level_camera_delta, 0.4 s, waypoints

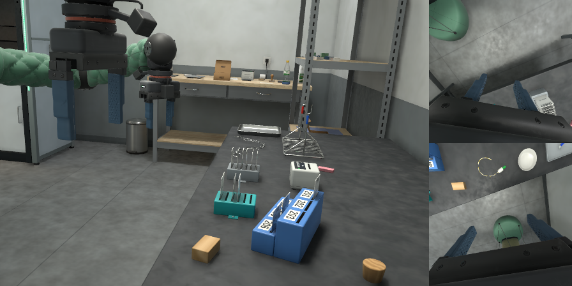R -162 106 507, 0 100 0, -25 0 -97, 110. L -149 215 1064, 0 100 -1, 72 0 70, 58. Camera 392, 1 24 97, 100 -5 0

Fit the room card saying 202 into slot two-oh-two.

R501500500500500500500 L551501453500522500477
